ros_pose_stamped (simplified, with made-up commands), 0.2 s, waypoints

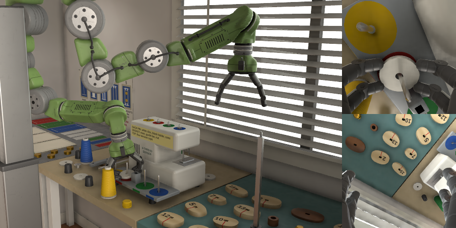R 475 -480 364, 0 0 -100, -59 81 0, 126, tips 18 -74 147, 18 74 147, -18 74 147, -18 -74 147. L 290 -110 49, 20 -1 -98, 85 -50 17, 42, tips 18 30 132, 18 -28 132, -18 -29 133, -18 30 132. Base. Camera -572 -1255 606, 67 71 -22, 73 -69 1
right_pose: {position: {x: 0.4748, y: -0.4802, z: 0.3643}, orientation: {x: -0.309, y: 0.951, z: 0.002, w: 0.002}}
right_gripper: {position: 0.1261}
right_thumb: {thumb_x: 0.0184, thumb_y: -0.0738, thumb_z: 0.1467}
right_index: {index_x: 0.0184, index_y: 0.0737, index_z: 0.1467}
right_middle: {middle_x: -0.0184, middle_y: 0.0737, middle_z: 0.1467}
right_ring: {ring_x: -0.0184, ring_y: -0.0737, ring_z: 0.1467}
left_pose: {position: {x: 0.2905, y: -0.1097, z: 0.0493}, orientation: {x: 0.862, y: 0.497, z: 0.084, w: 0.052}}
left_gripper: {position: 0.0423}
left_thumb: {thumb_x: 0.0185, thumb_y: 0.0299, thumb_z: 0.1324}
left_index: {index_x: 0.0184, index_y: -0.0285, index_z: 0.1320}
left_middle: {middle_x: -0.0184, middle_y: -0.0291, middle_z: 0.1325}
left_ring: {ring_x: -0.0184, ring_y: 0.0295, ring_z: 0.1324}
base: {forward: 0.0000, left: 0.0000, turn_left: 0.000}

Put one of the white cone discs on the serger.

right_pose: {position: {x: 0.4748, y: -0.4800, z: 0.3643}, orientation: {x: -0.309, y: 0.951, z: 0.002, w: 0.002}}
left_pose: {position: {x: 0.2903, y: -0.1091, z: 0.0493}, orientation: {x: 0.862, y: 0.497, z: 0.084, w: 0.051}}
left_gripper: {position: 0.0278}
left_thumb: {thumb_x: 0.0185, thumb_y: 0.0279, thumb_z: 0.1315}
left_index: {index_x: 0.0184, index_y: -0.0242, index_z: 0.1312}
left_middle: {middle_x: -0.0184, middle_y: -0.0252, middle_z: 0.1312}
left_ring: {ring_x: -0.0184, ring_y: 0.0251, ring_z: 0.1311}
